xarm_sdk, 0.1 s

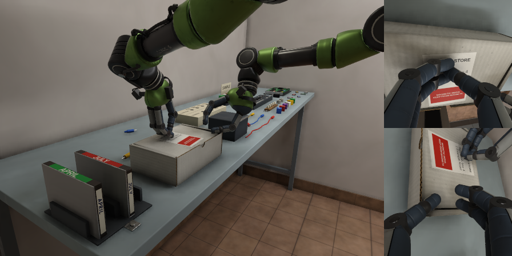R 509 -102 98, 50 64 -58, 76 0 65, 20, tips 0 -19 145, 12 18 146, -12 18 147. L 587 9 90, -8 -21 -97, 2 -98 21, 0, tips 0 2 143, 12 0 144, -12 -2 145. Camera 171 544 315, 51 -81 -30, -84 -54 1
right.set_servo_cartesian([509.4, -101.7, 97.5, 132.0, -29.5, 118.4])
right.set_gripper_position(134)
right.move_thumb(0.0, -18.9, 145.4)
right.move_index(11.5, 18.2, 146.4)
right.move_middle(-11.5, 18.0, 146.8)
left.set_servo_cartesian([587.5, 8.6, 89.7, 167.9, 4.6, 0.0])
left.set_gripper_position(0)
left.move_thumb(0.0, 2.3, 143.3)
left.move_index(11.5, 0.1, 144.0)
left.move_middle(-11.5, -1.9, 144.9)

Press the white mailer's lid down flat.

right.set_servo_cartesian([508.4, -101.4, 96.2, 132.0, -29.3, 118.4])
right.set_gripper_position(245)
right.move_thumb(0.0, -35.5, 148.4)
right.move_index(11.5, 18.4, 146.4)
right.move_middle(-11.5, 18.1, 146.7)
left.set_servo_cartesian([586.8, 7.7, 91.5, 168.0, 4.9, -0.1])
left.move_thumb(0.0, -9.4, 137.4)
left.move_index(11.5, 8.0, 140.6)
left.move_middle(-11.5, 6.1, 140.9)
